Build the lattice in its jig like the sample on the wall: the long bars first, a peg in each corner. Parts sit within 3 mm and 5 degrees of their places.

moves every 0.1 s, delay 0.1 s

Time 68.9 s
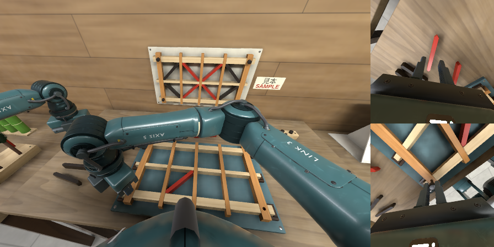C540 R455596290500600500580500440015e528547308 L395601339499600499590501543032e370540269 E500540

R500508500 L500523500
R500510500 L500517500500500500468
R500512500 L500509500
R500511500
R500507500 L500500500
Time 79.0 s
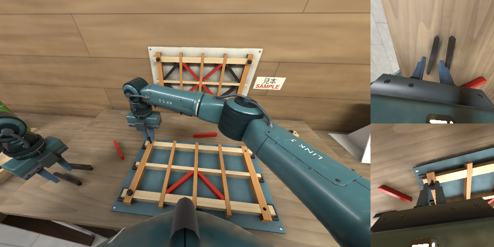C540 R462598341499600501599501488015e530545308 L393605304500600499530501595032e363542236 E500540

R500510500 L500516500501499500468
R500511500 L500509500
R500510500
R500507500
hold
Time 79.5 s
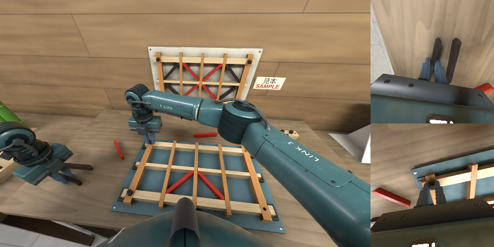C540 R462602341499600501599501488015e530547308 L393610304500600500529500596011e363542237 E500540

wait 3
R500501500500500500514
R500500500 L500498500
R500498500 L500485500
R501494500 L503472501500498501500
R503485500500499500500 L517467504500492501500
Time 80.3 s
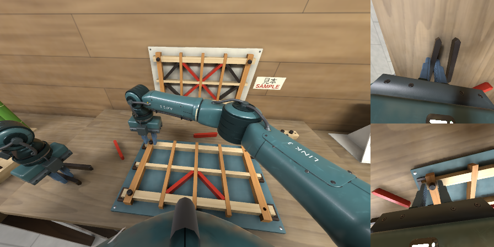C540 R462602341499600501599501488029e530547308 L393606304500600500529500596011e363542236 E500540

R508477501500497500503 L533470508499486501500
R525479504500493500500 L545481512499482501500
R542488507500490500500 L551492514499482501500
R552495509500488499500 L553499515500482501500
R554498509499487499500 L554500515500482501500
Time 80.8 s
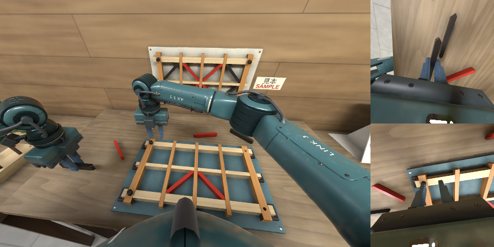C540 R474594343499600501600501499032e546543312 L414595309498600499502501600011e366540256 E500540

R553500508499487500500 L553500514500482501500
R554501508500487500500 L553500515500482501500
R553500508500488500500 L553500515500481501500e531479551
R553500509500488500500 L554500514500481500500
R553500509499487500500 L552499515500482501500
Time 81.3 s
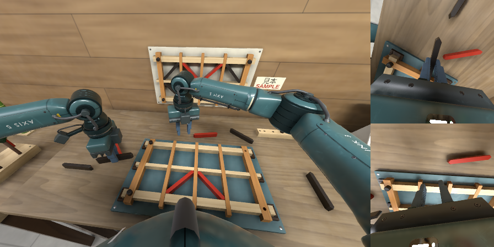C540 R502593347499600501598500522032e571544311 L442595317496600498470501595011e380534284 E500540

R553500509499487499500 L553501514499482500500
R553500508500487499500 L552500514500483500500
R553500508500488500500 L548500513500484500500
R553500508500488500500 L537503510500487501500
R553501509500487500500 L525505507500491500500
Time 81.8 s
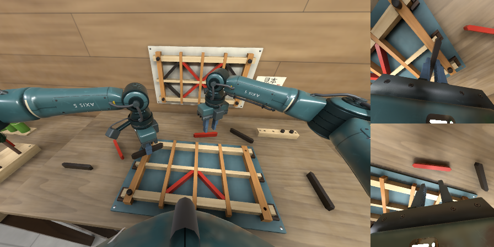C540 R530593351499600501590500543032e591544304 L468595324496600496443501582011e401534302 E500540

R552500508500487500500 L512504504500495500500
R552500508500487500500
R551500508500488499500
R547501508500489499500
R536503506500491500500 L500500500
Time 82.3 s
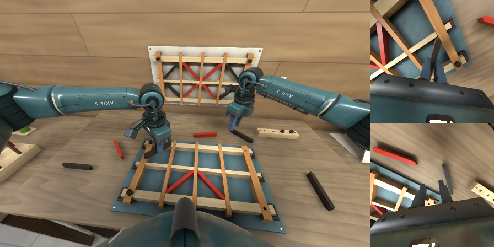C540 R558593355500600501578500563032e604544295 L473597325496600496437501578011e404534304 E500540

R524505504500494500500
R512504502500497500500
hold
hold
hold
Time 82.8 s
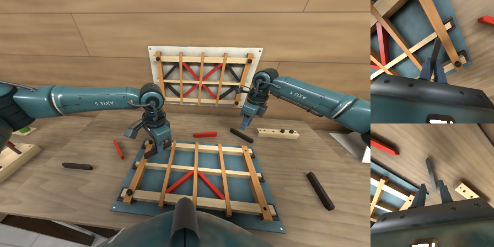C540 R567595356500600501573500568032e607544293 L473597325496600496438501578011e404534304 E500540

hold
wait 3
R499511500 L500507500
R499522500 L499514500501500500500
R500529499 L500515501e501504501
R500528500 L501512502e501502501
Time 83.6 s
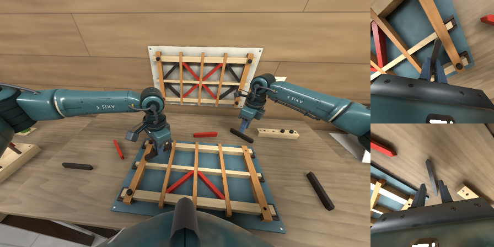C540 R566602356500600501573500568032e607547293 L473601325496600496438500578011e404536304 E500540

R500523500 L502510501501500498500
R500517500500500500469 L500511500503500497500
R500509500 L500511500503500497500
L499511500502500498500
L500506500501500498500
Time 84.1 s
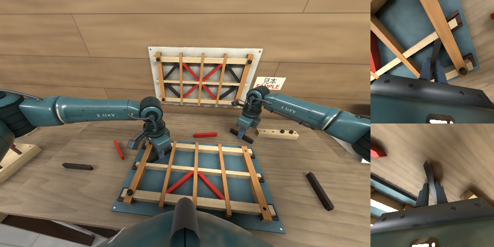C540 R566610356500600501573500568012e606550292 L473607326500600500438500578011e403539303 E500540

hold
L500502500
hold
R500497501 L500502500500500500514
R500486500 L500501500
R499473498 L500500500
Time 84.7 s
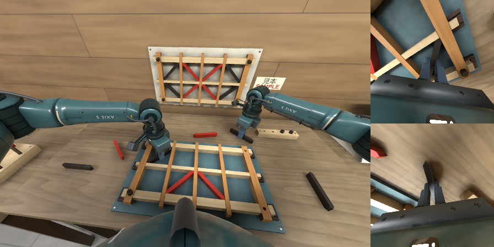C540 R566608356500600501573500568011e606550292 L473608326500600500438500578021e402539303 E500540

R493466486499501499500 L500497500
R486469473498502499500 L499494499
R480480462498503498500 L498482499500501500500
R477491456498503499500 L493471499500504500507
R475498452498503499500e507498493 L476472497500509500500
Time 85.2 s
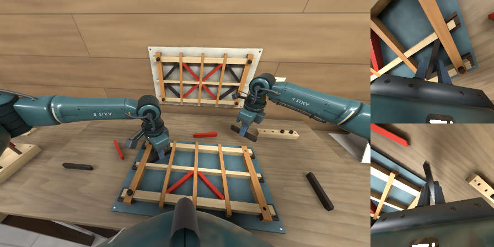C540 R558595342501600499575499566011e610545289 L472600325500600500440500580031e401536302 E500540

R474501452498503499500e505499495 L456481494500513500500
R474502454498503499500e502500498 L445491493500515500500
R477503458498502499500e500501500 L442497492500516500500
R483506469498502499500 L443500492500517500500
R489509480 L442500493500516500500
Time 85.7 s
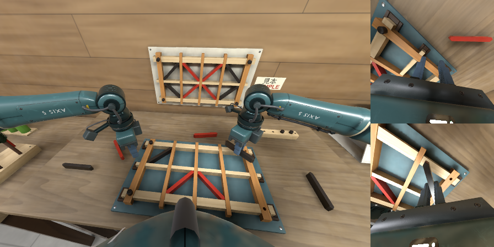C540 R546597320503600497578500562011e611546288 L445596322501600500463500593032e380536284 E500540

R494507490 L443500493499516500500
L443499493499516501500
L442500492500516501500
L442500493500516500500
L444500493500516500500
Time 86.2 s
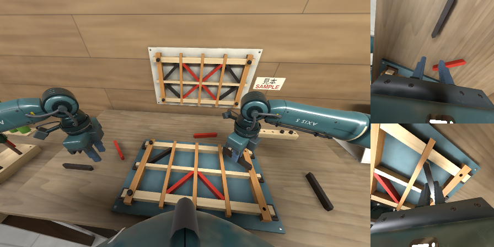C540 R545599317503600496578500562011e611547289 L414596318501600499491501600032e367539260 E500540

L449500494500515500500
L458500495500513501500
L469500496500509501500
L484500498
hold
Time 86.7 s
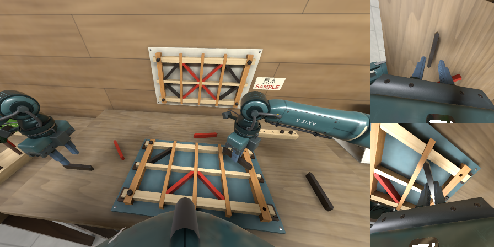C540 R545599317503600496578500562011e611547289 L395595316500600499509501600032e364540248 E500540

L500500500500501500500
hold
hold
R501504500 L500511500
R501509501 L500522500
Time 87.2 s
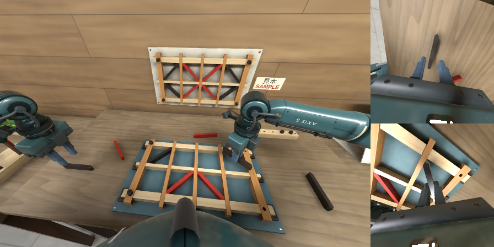C540 R545599317503600496578500562011e611547289 L395597316500600499510501599032e364540248 E500540

R500511501 L500529500
R499511501 L500528501
R499510501501500502500 L499523501
R500510500503500503500 L500516500500500500468
R501511499504500503500 L500508500
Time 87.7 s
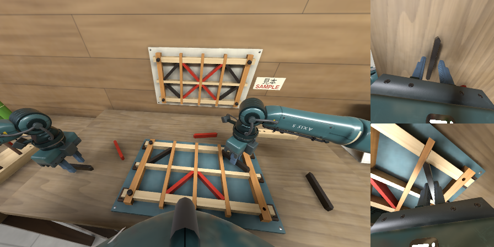C540 R545604318501600498578501562011e612549287 L395610316500600499510501599026e364542249 E500540

R500511499 L500503500
R500507500501500501500
hold
hold
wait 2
R500500500500500500514 L500487500
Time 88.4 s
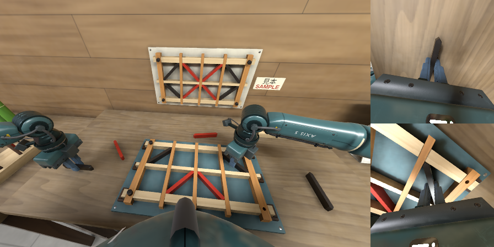C540 R545607318499600500578501562011e613551286 L395610316500600499510501599011e364542249 E500540

L503473499500502500500
R501498500 L514466497501507501500
R501495500 L528468495500512501500
R501484501 L541479493500514501500
R504474502500501500505e499495501 L548491491500515501500e505493523
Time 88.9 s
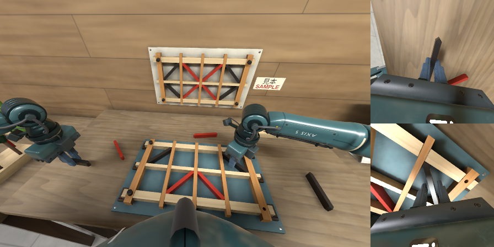C540 R545606318499600500578501562025e613550286 L403597314499600500522500598011e364540251 E500540

R517473510500503500500e509487492 L551498490500515501500
R533480519500504500500 L551499490500515501500
R543488525500504500500 L552501490500515501500
R545495526500505500500 L552501491500515501500
R546498527500505500500 L552500491500514500500e521492542
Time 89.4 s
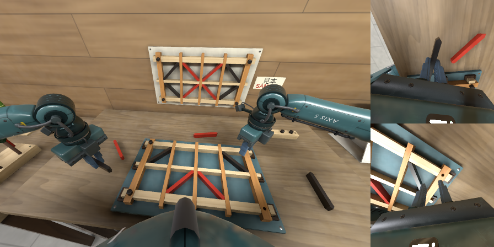C540 R559595326499600500582501558030e619545279 L430595309497600501548501588011e370537269 E500540

R546499527500505500500 L552500490500514500500
R546498527501505500500 L551500491501514501500
R546499527501505499500 L551500491501515501500
R546499527500505499500 L549500492500514500500
R546499527500505500500 L545501492500513500500e540496536
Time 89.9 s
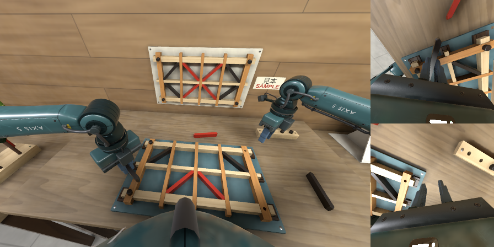C540 R584594340500600500587500550030e621544275 L457595304495600503569501572011e387534292 E500540

R545498527501504500500 L535503494500510500500e531496526
R545498527501504499500 L524505496501507500500
R543498526501504499500 L512504498500504500500
R539498524500504499500
R532499519500504500500
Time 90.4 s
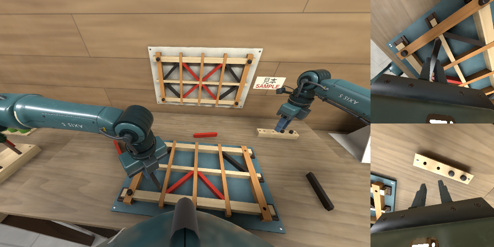C540 R608593353500600501590500543030e618544280 L471597302495600504578501562011e398533300 E500540

R522499514
R511499508501501499500
R503500503
hold
hold
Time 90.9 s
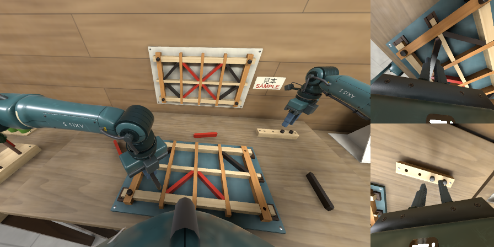C540 R616593358501600501592499540030e616543283 L471597302496600503578501562011e398533300 E500540

R500509500 L500507500
R500517500 L500513500501499500500
R500521500 L500515499
R500520500 L501512498500500499500
R500517500 L501511499498501498500
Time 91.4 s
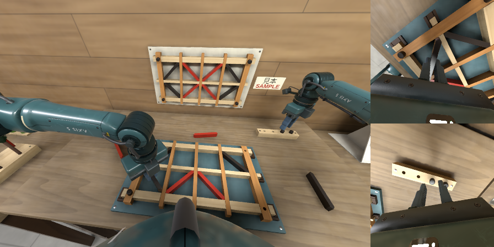C540 R616600358501600501592499540030e616546283 L470602302495600504578501563011e398536300 E500540

R500513500500500500470 L500510500497500497500
R500507500 L499511501497500497500
L499510501498500498500
L500507500
hold
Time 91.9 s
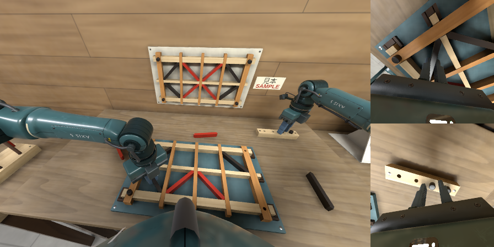C540 R616604358501600501592499540030e616547283 L470607302500600500578500562011e396540299 E500540

R500501501
hold
hold
R500500500
hold
hold
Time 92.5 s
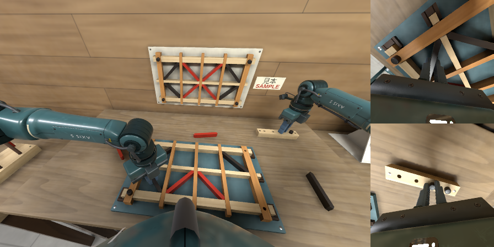C540 R616604358501600501592499540015e616547283 L470607302500600500578500563011e396540299 E500540

hold
hold
hold
R501500500
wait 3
R499485500500501500500 L500501500499500500514
R496471498500502500500e503485497 L500500500
R481469489500506500500e508485490 L500499500
